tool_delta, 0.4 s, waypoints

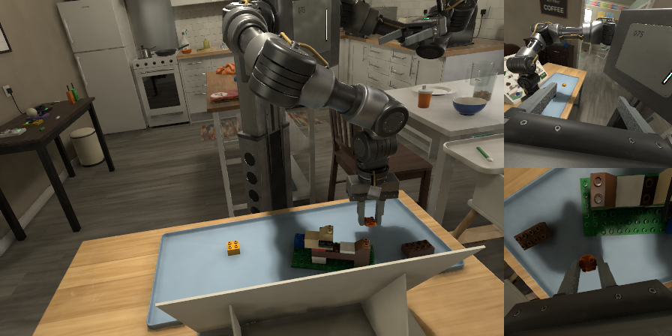R 247 507 648, 2 100 1, -100 2 6, 31. L 403 131 974, -94 22 -26, -25 6 97, 110. Camera 568, -5 46 89, 99 10 0

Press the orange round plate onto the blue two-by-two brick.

R519634481508493516491 L501500501500500500500
